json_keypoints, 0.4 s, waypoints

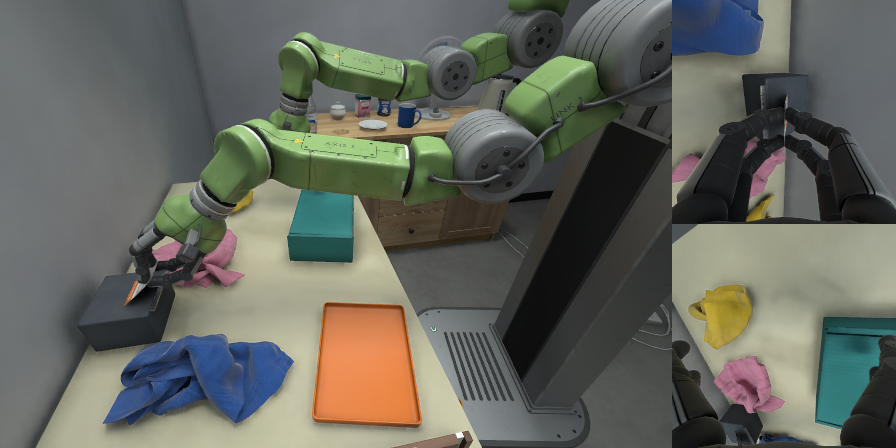R 621 -124 853, 27 -1 -96, -96 4 -28, 126, tips 19 -100 127, 18 102 129, -18 102 129, -18 -102 129. L 766 215 841, 69 14 -71, 70 14 70, 0, tips 19 6 146, 18 -5 146, -18 -5 147, -18 6 146. Base. Camera 473 572 1179, 2 -82 -57, -100 -2 0
{"right": {"points": [587.8, -122.6, 967.9, 691.0, -127.2, 872.7, 550.6, -120.7, 832.5], "thumb": [18.6, -100.2, 127.4], "index": [18.4, 101.5, 129.1], "middle": [-18.4, 102.0, 128.8], "ring": [-18.4, -102.1, 128.7]}, "left": {"points": [683.4, 198.3, 926.1, 773.2, 216.6, 848.0, 759.3, 213.8, 833.9], "thumb": [18.7, 6.2, 145.8], "index": [18.4, -5.1, 145.6], "middle": [-18.4, -4.9, 146.6], "ring": [-18.4, 6.3, 146.4]}, "base": [0.0, 0.0, 0.000]}

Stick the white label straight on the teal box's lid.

{"right": {"points": [588.3, -122.5, 967.6, 691.4, -127.1, 872.3, 551.0, -120.7, 832.2], "thumb": [18.6, -100.9, 126.7], "index": [18.4, 102.3, 128.4], "middle": [-18.4, 102.3, 128.6], "ring": [-18.4, -102.4, 128.4]}, "left": {"points": [696.8, 200.7, 952.3, 786.6, 219.1, 874.2, 772.5, 216.2, 859.9], "thumb": [18.7, -3.2, 141.0], "index": [18.4, 8.5, 138.4], "middle": [-18.4, 11.9, 138.0], "ring": [-18.4, -10.1, 137.9]}, "base": [0.0, -0.1, 0.000]}
